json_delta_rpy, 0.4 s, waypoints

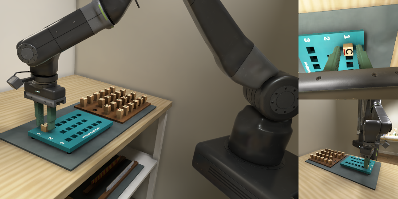R 427 489 54, 0 0 -100, 84 55 -1, 33. Base. Camera -258 613 403, 77 -54 -34, -53 -84 13

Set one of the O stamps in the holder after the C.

{"arm": {"position": {"x": 12.9, "y": -15.3, "z": 32.3}, "rotation": {"roll": 0.0, "pitch": 0.0, "yaw": 4.3}}}
